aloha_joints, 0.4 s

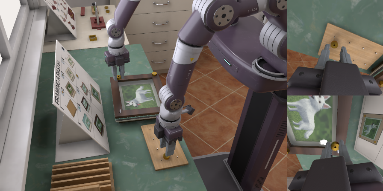R joints 0 47 30 73 1 31 -101, 507 -191 104, -1 1 -100, 98 18 -1, 22. L joints 4 32 55 80 0 12 9, 401 215 60, 1 0 -100, 22 -98 0, 30. Torso joints 808. Base. Camera 620 822 792, -17 -77 -62, -98 21 1
[0.076, 0.551, 0.966, 1.401, -0.007, 0.212, 0.153, 0.32, 0.008, 0.816, 0.520, 1.268, 0.015, 0.544, -1.769, 0.23, 0.808, 0.000, 0.000, 0.000]

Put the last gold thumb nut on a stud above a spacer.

[0.077, 0.551, 0.966, 1.402, -0.008, 0.212, 0.154, 0.32, 0.095, 0.835, 0.507, 1.243, 0.000, 0.552, -1.968, 0.00, 0.808, 0.000, 0.000, 0.000]
